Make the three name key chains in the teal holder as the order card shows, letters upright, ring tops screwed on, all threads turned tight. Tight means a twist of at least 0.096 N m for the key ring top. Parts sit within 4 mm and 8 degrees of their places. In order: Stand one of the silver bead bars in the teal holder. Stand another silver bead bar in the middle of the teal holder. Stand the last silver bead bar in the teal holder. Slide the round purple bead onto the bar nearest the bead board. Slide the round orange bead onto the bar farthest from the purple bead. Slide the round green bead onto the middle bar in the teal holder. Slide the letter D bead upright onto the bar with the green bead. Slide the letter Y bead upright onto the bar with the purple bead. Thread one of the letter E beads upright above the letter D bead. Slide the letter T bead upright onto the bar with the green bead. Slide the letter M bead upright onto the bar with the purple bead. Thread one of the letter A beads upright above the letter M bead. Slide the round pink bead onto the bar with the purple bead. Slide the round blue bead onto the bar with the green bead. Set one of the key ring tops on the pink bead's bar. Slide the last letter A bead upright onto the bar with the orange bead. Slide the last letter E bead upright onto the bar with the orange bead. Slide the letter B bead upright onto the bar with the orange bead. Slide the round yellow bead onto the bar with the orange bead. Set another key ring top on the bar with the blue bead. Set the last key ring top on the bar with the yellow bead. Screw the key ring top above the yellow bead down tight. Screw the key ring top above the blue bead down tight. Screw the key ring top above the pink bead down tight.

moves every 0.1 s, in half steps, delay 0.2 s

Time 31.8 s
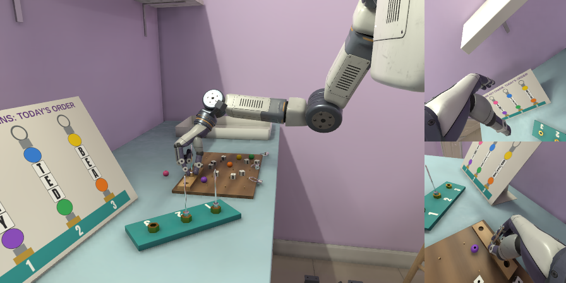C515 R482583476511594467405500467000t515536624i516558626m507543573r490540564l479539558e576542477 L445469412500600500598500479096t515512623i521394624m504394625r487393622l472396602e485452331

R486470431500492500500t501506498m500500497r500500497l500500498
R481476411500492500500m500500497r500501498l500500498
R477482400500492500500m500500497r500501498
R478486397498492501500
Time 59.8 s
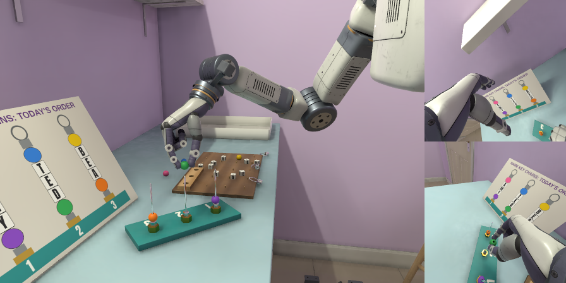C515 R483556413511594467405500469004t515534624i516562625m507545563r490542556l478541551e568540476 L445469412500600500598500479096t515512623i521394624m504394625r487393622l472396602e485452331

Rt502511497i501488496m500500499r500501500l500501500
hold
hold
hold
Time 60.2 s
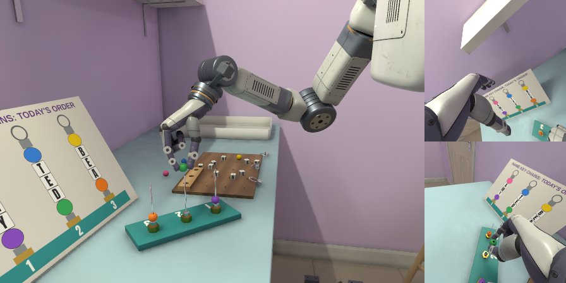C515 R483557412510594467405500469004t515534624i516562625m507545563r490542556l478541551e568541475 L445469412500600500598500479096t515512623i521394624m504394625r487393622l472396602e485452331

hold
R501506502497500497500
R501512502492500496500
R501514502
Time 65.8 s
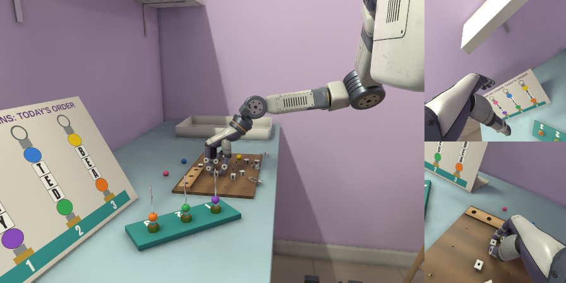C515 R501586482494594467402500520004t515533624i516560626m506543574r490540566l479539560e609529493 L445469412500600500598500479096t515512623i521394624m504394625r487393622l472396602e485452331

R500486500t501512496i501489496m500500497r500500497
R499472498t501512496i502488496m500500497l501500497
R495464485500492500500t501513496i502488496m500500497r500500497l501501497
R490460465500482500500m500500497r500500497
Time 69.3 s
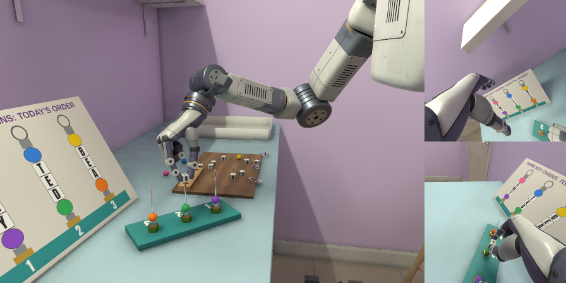C515 R483562413517594470412501453002t515535624i516559625m507545562r490542556l478542551e566538478 L445469412500600500598500479096t515512623i521394624m504394625r487393622l472396602e485452331

R500542500t501509498i501490497r500501500
R500526500t500503499i500497499r500501500
Rt500499500i500501500r500499500
Rt500497500i500503500r500499500
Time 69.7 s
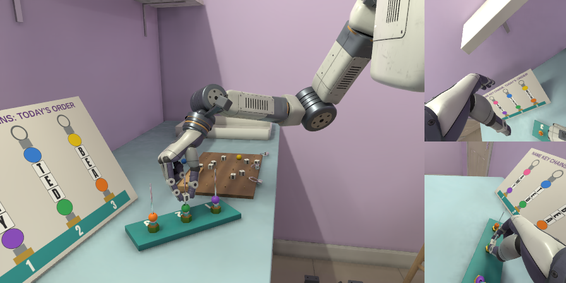C515 R483574412517594470412501452002t515535624i516559625m507545562r490543556l478542551e569540476 L445469412500600500598500479096t515512623i521394624m504394625r487393622l472396602e485452331

Rt500495500i500505500
Rt500493500i499507500m500499505r500499504l500498503
Rt500495500i499505500m500499504l500499503
Rm500499508r500499507l501498506
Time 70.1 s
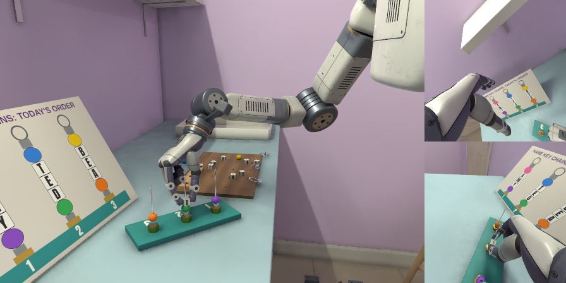C515 R483576412517594470412500453007t515532624i516562625m507545562r490542556l478542551e569541476 L445469412500600500598500479096t515512623i521394624m504394625r487393622l472396602e485452331

R499498504t500500501i500499500m500500505l501499503
R493490522t500501500i500499500m500500503r500499504l500500502
R485480541t500501500m500500502r500500502l500500502
R488478568500498500500m500500502r500500502
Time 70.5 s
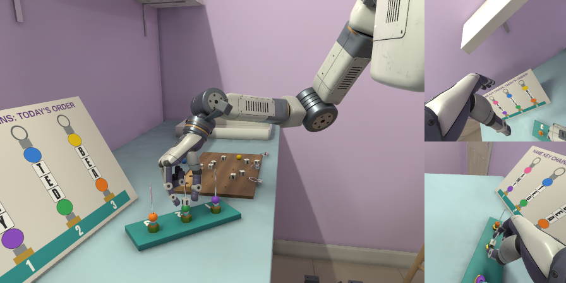C515 R483575413517594470412501453014t515527624i515567626m507543570r490541563l479539556e569541476 L445469412500600500598500479096t515512623i521394624m504394625r487393622l472396602e485452331

R496482589
R501486604500498500500m499500502l500500502
R508492604m499500502
R512498604500498500500e528478537
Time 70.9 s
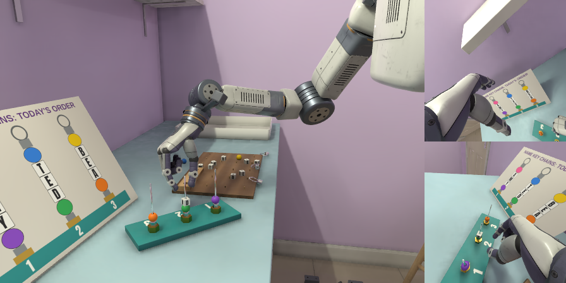C515 R481572424517594471412501452012t515528624i515567626m507543572r490540565l479539558e569536483 L445469412500600500598500479096t515512623i521394624m504394625r487393622l472396602e485452331

R514500603500496500500m500500501
R516504603
R517504605500498500500
R518506604500498500500
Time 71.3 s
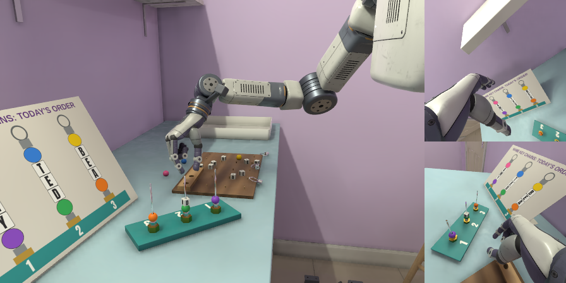C515 R483570449517594471413500450012t515528624i515567626m506543574r490540566l478539559e575531491 L445469412500600500598500479096t515512623i521394624m504394625r487393622l472396602e485452331

R520508603500498500500
R522512601
R522512601500498500500
R523514600
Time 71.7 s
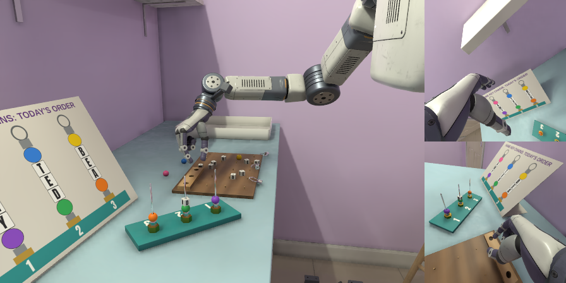C515 R487571469517594471414500449012t515528624i515567626m506543574r490540566l478539559e580526497 L445469412500600500598500479096t515512623i521394624m504394625r487393622l472396602e485452331

R523516600502496499500
R524520596
R522522585
R519526563500498500500
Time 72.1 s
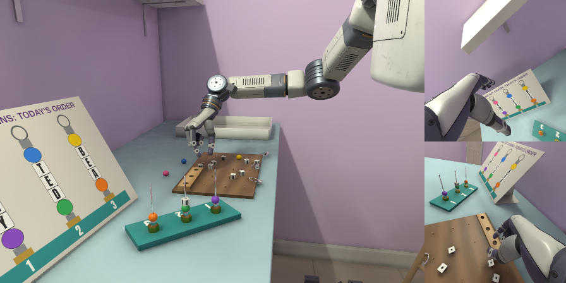C515 R492574490517594471415499448012t515528624i515567626m506543574r490540566l478539559e580522500 L445469412500600500598500479096t515512623i521394624m504394625r487393622l472396602e485452331

R514524539
R509516518
hold
hold
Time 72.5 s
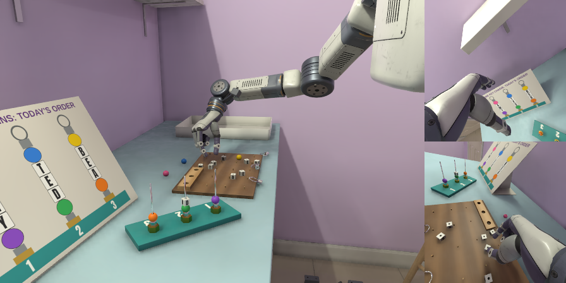C515 R496580507518594471416499446012t515528624i515567626m506543574r490540566l478539559e577521501 L445469412500600500598500479096t515512623i521394624m504394625r487393622l472396602e485452331

hold
hold
hold
hold
R503514497499496498500
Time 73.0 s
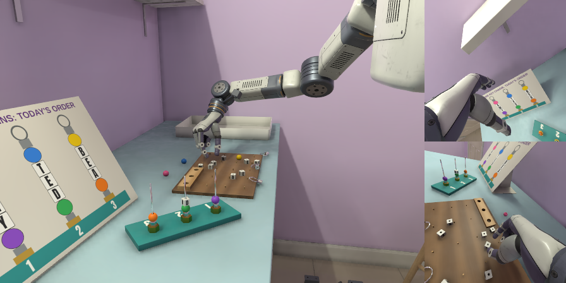C515 R497580508518594471416500446012t515528624i515567626m506543574r490540566l478539559e577521501 L445469412500600500598500479096t515512623i521394624m504394625r487393622l472396602e485452331

R505526492499494498500
R505528492
R504522494t500505500i500494500
R503514497
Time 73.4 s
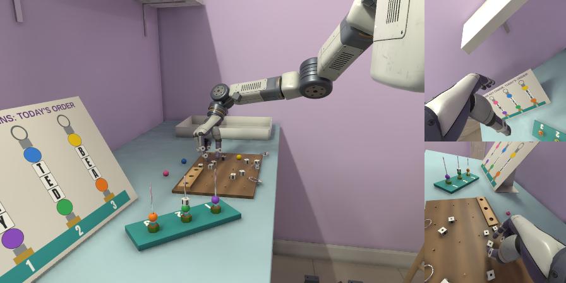C515 R497583507519594471417500444012t515528624i515567626m506543574r490540566l478539559e576521500 L445469412500600500598500479096t515512623i521394624m504394625r487393622l472396602e485452331

R501508497t500505500i501494500
Rt500505500i501494500
Rt500505500i501494500
Rt500501499i500497499
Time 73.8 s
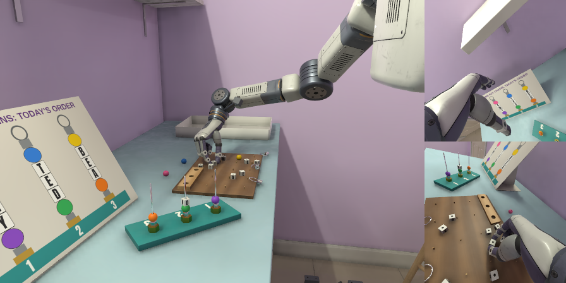C515 R498586506519594471417500444005t515532625i515561626m506543574r490540566l478539559e576523499 L445469412500600500598500479096t515512623i521394624m504394625r487393622l472396602e485452331

Rt500506497i501493497m500500499r500500499l501500499
R500500500t501511496i502489496m500500497r500500497l501500497
R500486500t501512496
R501472497t501508498i501494498m500500497r500500497l501500497
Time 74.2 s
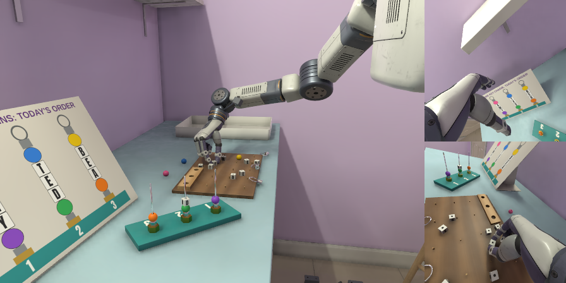C515 R498586506520594472417500444003t515533624i516558625m506543574r490540565l479539559e576523499 L445469412500600500598500479096t515512623i521394624m504394625r487393622l472396602e485452331

R502464482t500506499i500495498m500500497r500500497l500500498
R501460461m500500497l500500498
R500458436500502500500m500500497r500501498l500501498
R500456417t501506498m500500497
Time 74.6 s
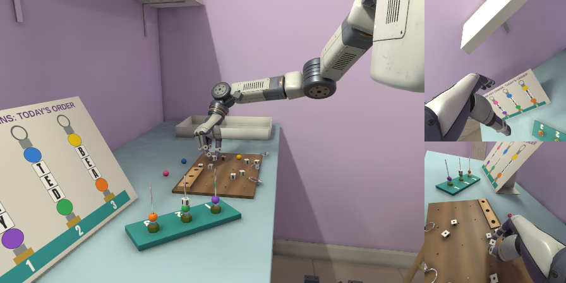C515 R498580504520594472417500444003t515533624i516558625m506544569r490540561l479540555e579522500 L445469412500600500598500479096t515512623i521394624m504394625r487393622l472396602e485452331

R502456406e537494508
R502460399t501507498i501493498r499501498
R501464397498502501500t501508498i501492498m500501498l500501499
R501466397t502510497i502491497r499501498l500501498
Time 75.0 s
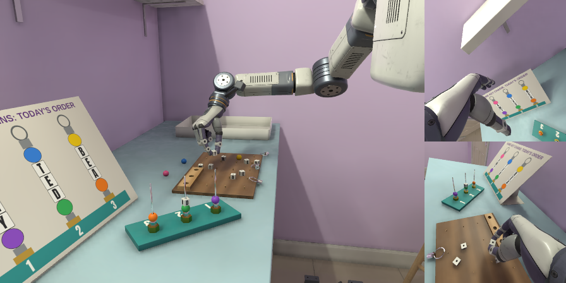C515 R499571486519594472417501445003t515534624i516558625m506544566r491541560l479541554e587521502 L445469412500600500598500479096t515512623i521394624m504394625r487393622l472396602e485452331

R501466397499502498500t502511497i502490497m500501498r500501498
R501468397499502498500t502512497i502488496m500500498r500501498
R499470396498502501500t501513496l500500499
R501472396498502501500r500501499
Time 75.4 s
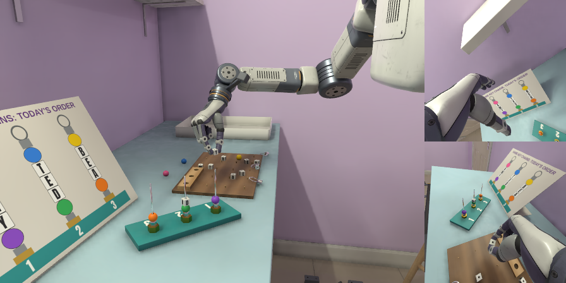C515 R499564463519594472416501446003t515534624i516558626m506545564r490542557l478542552e589522502 L445469412500600500598500479096t515512623i521394624m504394625r487393622l472396602e485452331

R501474396t501510497i501490496
R501476397500502500500t501509498i501491497
R501482402t501507498i501492497
R502488410498502501500t501505498i501495498
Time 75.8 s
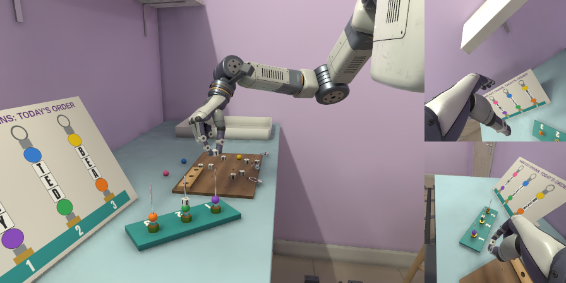C515 R499558441519594471415501447002t515534624i516558625m506545563r490543556l478542551e586526498 L445469412500600500598500479096t515512623i521394624m504394625r487393622l472396602e485452331

R501498432m500500501r500499501l501500501
R501506455m500500502r500499502
R501506478l501499502
hold
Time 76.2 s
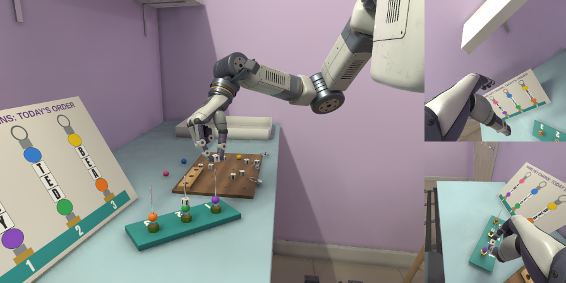C515 R499556424518594471415500448003t515534624i516559625m506545564r490542557l478542552e580531492 L445469412500600500598500479096t515512623i521394624m504394625r487393622l472396602e485452331

R500500500
hold
hold
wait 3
R501506502502504499500
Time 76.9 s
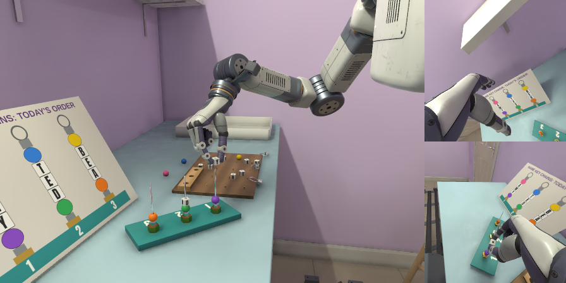C515 R499557422518594470415500448003t515534624i516559625m506545565r490542558l479541553e579533490 L445469412500600500598500479096t515512623i521394624m504394625r487393622l472396602e485452331

R499512503503506501500
R501516502501504502500
R500520500
R500526500
R500534500
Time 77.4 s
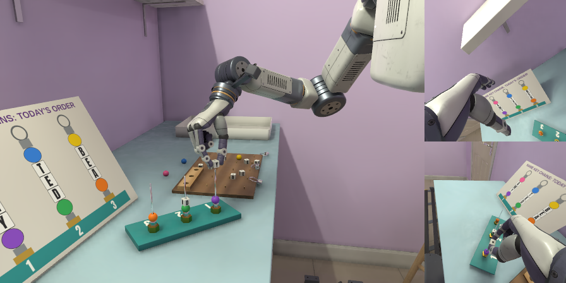C515 R499559422517594471413500450003t515534624i516559625m506545565r490542558l479541553e580533490 L445469412500600500598500479096t515512623i521394624m504394625r487393622l472396602e485452331

R500548500
R500558500
R500554500
R500542500t501504499i501496499m500500501
